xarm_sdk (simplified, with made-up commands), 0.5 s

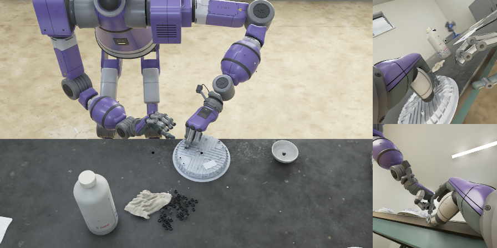R 435 203 24, 57 82 0, 0 0 100, 50, tips 15 14 125, 21 79 125, 4 79 125, -12 80 122. L 505 259 35, 45 -28 -85, -70 47 -53, 0, tips 21 -44 80, 17 -47 124, 6 -44 74, -10 -40 67. Camera 1236 244 1003, -65 1 -76, 0 100 1
right.set_servo_cartesian([434.6, 203.1, 23.8, 90.1, 0.2, 145.0])
right.set_gripper_position(443)
right.move_thumb(14.9, 14.2, 124.6)
right.move_index(21.0, 79.1, 125.2)
right.move_middle(4.0, 79.3, 125.0)
right.move_ring(-12.4, 79.8, 121.7)
left.set_servo_cartesian([505.0, 258.7, 34.6, -148.1, 0.6, -123.6])
left.set_gripper_position(0)
left.move_thumb(21.0, -43.9, 80.3)
left.move_index(17.4, -46.6, 124.1)
left.move_middle(5.9, -43.5, 74.2)
left.move_ring(-9.9, -40.0, 66.5)

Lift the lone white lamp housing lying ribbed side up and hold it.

right.set_servo_cartesian([435.2, 203.2, 23.0, 90.1, 0.3, 145.0])
right.set_gripper_position(444)
right.move_thumb(15.5, 13.9, 124.6)
right.move_index(21.0, 78.9, 125.2)
right.move_middle(4.1, 79.5, 125.4)
right.move_ring(-12.5, 79.4, 121.7)
left.set_servo_cartesian([473.2, 237.6, 27.2, -147.9, 0.2, -124.9])
left.move_thumb(20.9, -43.9, 80.2)
left.move_index(18.9, -37.8, 120.3)
left.move_middle(5.9, -43.5, 74.1)
left.move_ring(-9.9, -40.0, 66.4)
